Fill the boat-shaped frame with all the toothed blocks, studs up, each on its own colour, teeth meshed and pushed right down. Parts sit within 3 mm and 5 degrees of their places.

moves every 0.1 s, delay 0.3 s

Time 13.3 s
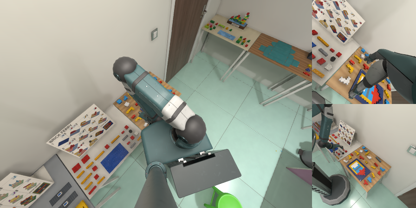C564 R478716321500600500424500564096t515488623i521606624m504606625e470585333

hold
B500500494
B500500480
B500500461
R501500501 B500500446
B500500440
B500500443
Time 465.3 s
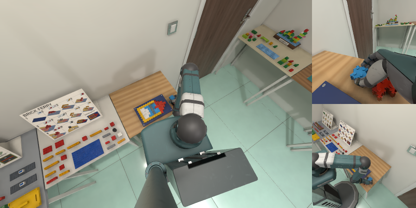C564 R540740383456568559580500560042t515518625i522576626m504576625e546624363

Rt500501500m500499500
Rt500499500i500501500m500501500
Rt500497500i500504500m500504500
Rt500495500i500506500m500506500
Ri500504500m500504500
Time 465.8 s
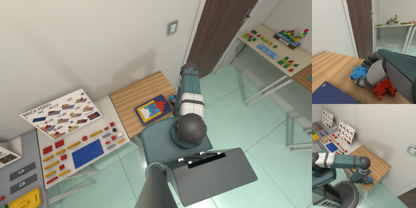C564 R540740383456568559580500560043t515518625i522576626m504575625e546624363

hold
hold
R500499500i499499500
R500493500t500500499
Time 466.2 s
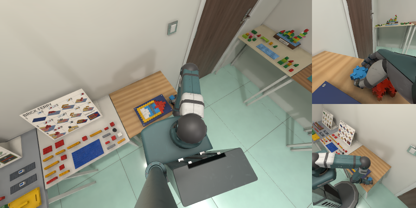C564 R540740383456568559580500560053t515513625i522581626m504581625e546624363

R500486500
R500482501
R500484500
R500490500
R500496500
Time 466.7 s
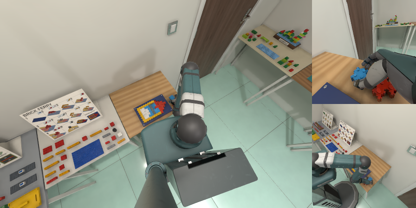C564 R540736383456568559580500560052t515513624i521580626m504581625e546619364

hold
hold
R499499503492494493500i500501500m500501500
R499498505483487485500
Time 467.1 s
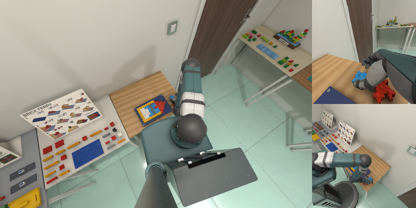C564 R540732383456568559580500560052t515513624i521580626m504581625e546617364

R498496508477478477500
R498496508475469473500
R497497508478465472500
R496498507483463473500
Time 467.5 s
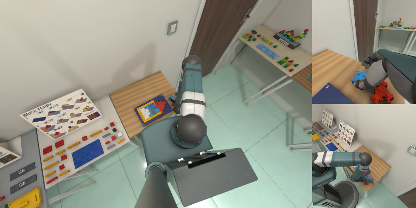C564 R540733384460582542572499569053t515513624i521581626m504581625e546604365

R496499505489463475500
R496500504493463476500
R496501502497462475500
R496501501500461475500
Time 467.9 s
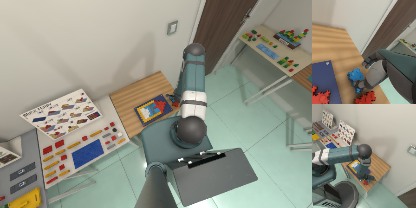C564 R540732385487599502528502596053t515513624i521581626m504581625e542592363

R496501499504462474500
R496502498507463473500
R497502498509470477500
R498502498508479483500
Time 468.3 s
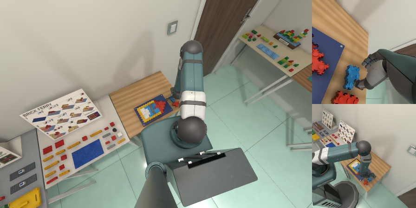C564 R540732386524597502475504597053t515513624i521581626m504581625e538592364

R499501499505489490500
hold
hold
R500500500500500500500
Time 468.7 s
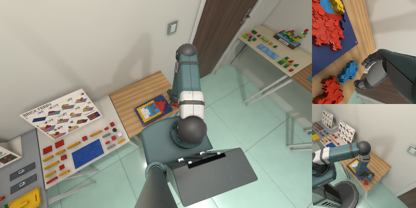C564 R540733386547585526441507581053t515513624i521581626m504581625e535597365

hold
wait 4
R500508499
R499515499
R499518499
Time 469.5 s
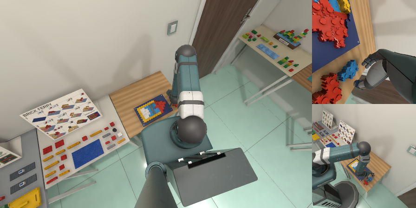C564 R540733386547584527440508580053t515513624i521581626m504581625e535597365

R500516500
R500510500
hold
hold
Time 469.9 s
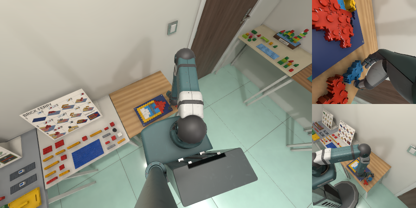C564 R540739386547584527440508580053t515513624i521581626m504581625e535604365

hold
Rt500505501i500495500m501495500
hold
Rt500501500i500499500m500498500
Rt501504499i500498499m500500499
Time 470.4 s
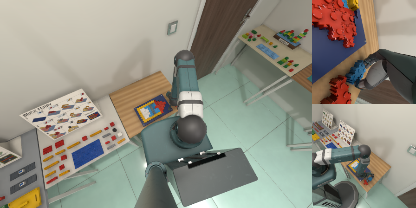C564 R539740386547584528440507580053t515513624i521581626m504581625e535605366

R501500501499505504500
R501499502497513511500m500499500
R502497503495522518500t500503500i500497500
R504497503495530524500
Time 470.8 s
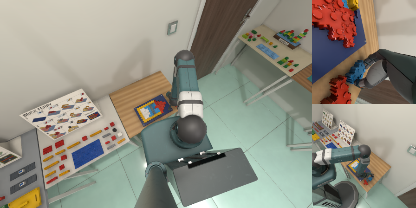C564 R539740386547584527441507580047t515516624i521579625m504578625e535605366

R504497503496532524500i500496500
R503498502498528521500t501504500m500499500
R503499501500519514500
hold
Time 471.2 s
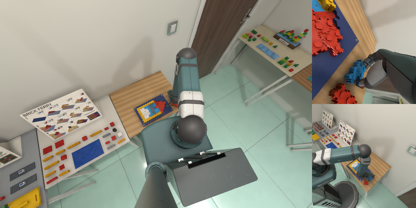C564 R540740386527596508471500596046t515517624i521578625m504577625e539600365

hold
R500500499500500500500
hold
R500500500
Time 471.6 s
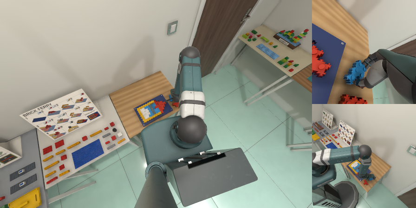C564 R540740386512599503493498600045t515517624i521578625m504576625e540600365

Rt500502500i500498500
Rt499500500i500500501
Rt500499500i500501500m500501500
hold
Rm500501500
hold
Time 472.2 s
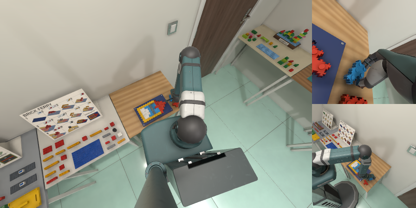C564 R540740386512599503493498600046t515516625i521579626m504576625e540600365

hold
Rt501504500i500493500m500494500
hold
Rt501505500i501493500m500494500
Rt501508499i501493500m500494500
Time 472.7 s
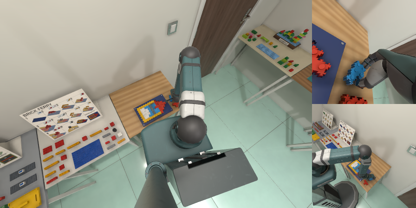C564 R540740386512599503493498600047t515516624i521579626m504577625e540600365

Rt501512499i501492500m500494500
Rt502515498i500491499m500494500
Rt502517498m500494499
R500500500t502517498
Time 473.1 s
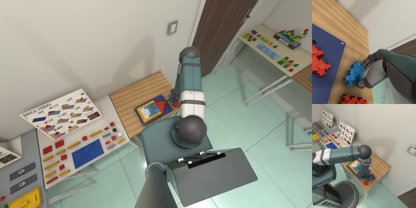C564 R540740386512599503493498600043t515515625i522575626m504573626e540600365

Rt501518498
hold
hold
hold
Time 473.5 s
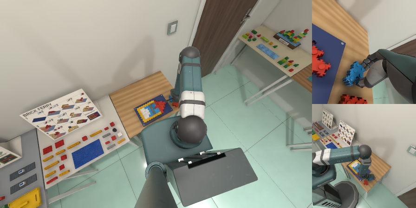C564 R540739386512599503493498600041t516517625i523575626m504572627e540600365

R499492499
R496484498500499500500
R486478494500497500500
R474477488500495501500
R463481483500492502500
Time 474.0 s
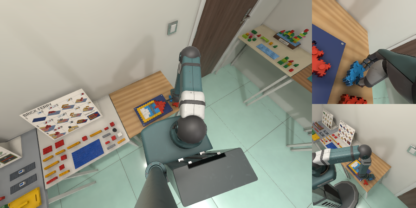C564 R540737386512599503493498600041t516518625i523576626m504572627e540596364

R455487480500490502500
R450494477499488502500
R447499476499486502500
R446504475499486502500
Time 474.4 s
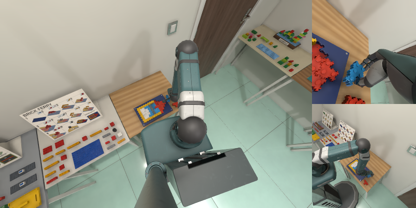C564 R528729381510599504484497599041t516518625i523576626m504572627e528589363

R448507477499487502500
R460507482499490502500
R473505488500493501500
R486503494500496501500
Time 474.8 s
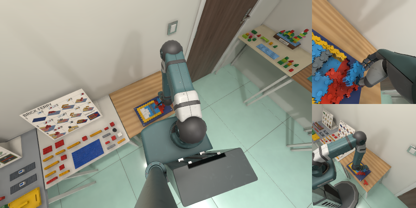C564 R506729371507600505465498594041t516518625i523576626m504572627e510591360

R494501497
R498500499
hold
hold
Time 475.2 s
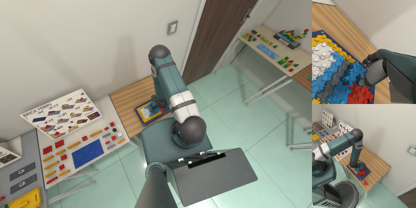C564 R497731367505600505457498590041t516518625i523576626m504572627e503593359

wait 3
R501504500499501501500
R501507501499502501500
R501506501
R500503501
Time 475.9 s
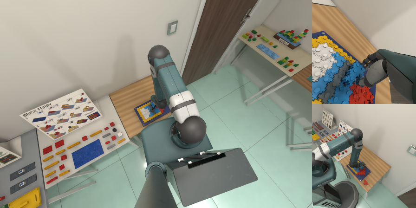C564 R497731367504600504457498590041t516518625i523576626m504572627e503593359

hold
R500501500
R500501500
R499501500
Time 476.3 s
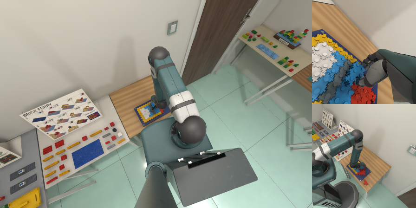C564 R497733367504600504458498591041t516518625i523576626m504572627e503595359

R500501499
hold
R501502500
hold
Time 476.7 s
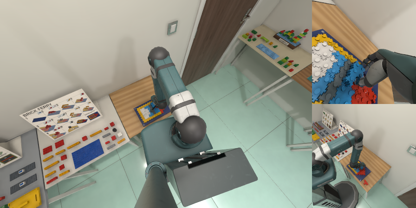C564 R497733367504600504458498591041t516518625i523576626m504572627e503595359

R501503500
R500504501
hold
Rt499504498
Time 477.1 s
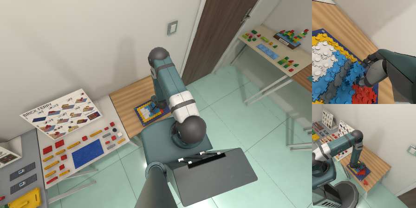C564 R497734367504600504458498591041t516518625i523576626m504572627e503596359

Rt499505497i499493499
Rt499505497
Rt500506498i500496499m500497499
Rt500503501i500499500m500499500
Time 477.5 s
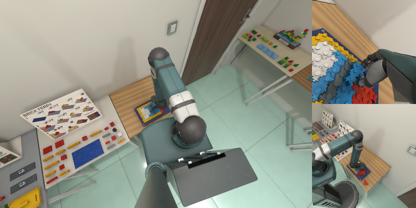C564 R497734367504600504458498591042t515515624i523574626m504571626e503596359

Rt500500501i500502500m500502500
R501502499t500498501i500504500m500504500
Rt500495501i500506500m500506500
Rt500490500i499510499m500514499
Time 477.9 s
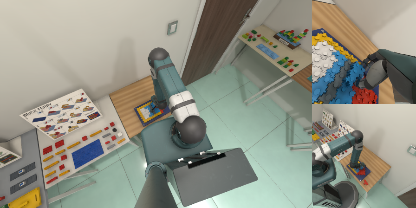C564 R497734367504600504458498591043t515515624i523575626m503571626e503596359

Rt500489500i498509499m501511499
Rt501489500i499504500m501506499
Rt501497500i499499500
Rm500499500
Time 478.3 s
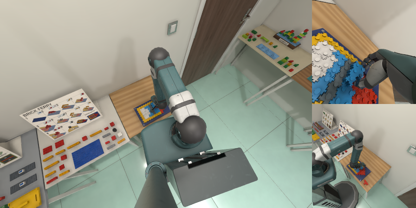C564 R497735367504600504458498591060t515508625i522584625m504583626e503596359

Rt500503500i500497500m500499500
Rt500504500i500498500
Ri500498500
R500498500t499504500
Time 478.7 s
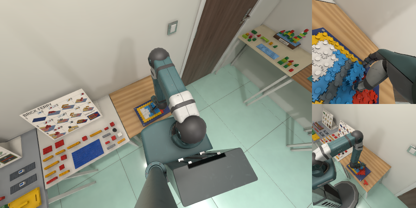C564 R497735367504600504458498591062t516506624i521583625m504583625e503597359

R500489500
R500480498499500500500
R500482487495500500500t500502500i500501500
R498489475492501499500
R497495470489501499500
